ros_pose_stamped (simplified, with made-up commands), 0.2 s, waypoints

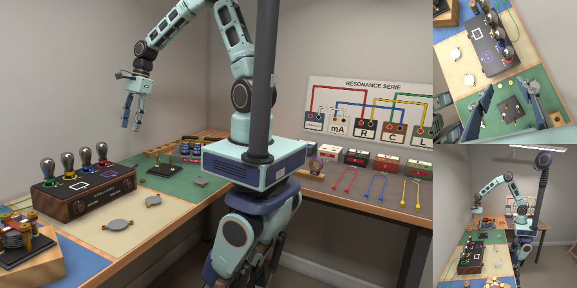R 494 123 232, 2 30 -95, 100 -4 1, 63. Base. Camera -499 839 536, 59 -75 -30, -78 -63 3
pose: {position: {x: 0.4945, y: 0.1229, z: 0.2318}, orientation: {x: -0.713, y: -0.685, z: -0.112, w: 0.102}}
gripper: {position: 0.0629}
base: {forward: 0.0000, left: 0.0000, turn_left: 0.000}

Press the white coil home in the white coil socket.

pose: {position: {x: 0.4830, y: 0.0703, z: 0.2318}, orientation: {x: -0.803, y: -0.581, z: -0.110, w: 0.073}}
gripper: {position: 0.0627}
